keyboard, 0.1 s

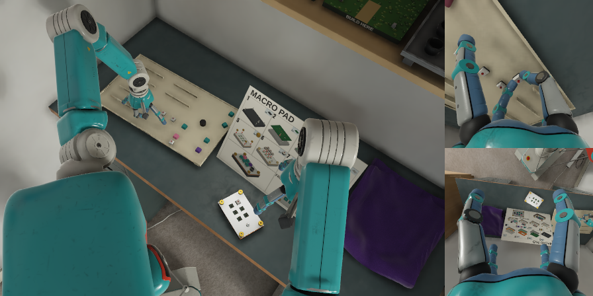R 163 686 269, 0 100 0, -26 0 97, 126, tips 0 -73 123, 72 0 123, 0 72 123, -72 0 123. L -231 1184 788, -1 100 0, -48 -1 -88, 10, tips 0 11 123, 84 0 118, 0 -13 123, -85 0 117. Base. Camera 1245, 3 88 48, 100 -4 0

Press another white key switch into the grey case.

L> d5 r5 s6 e1 x10
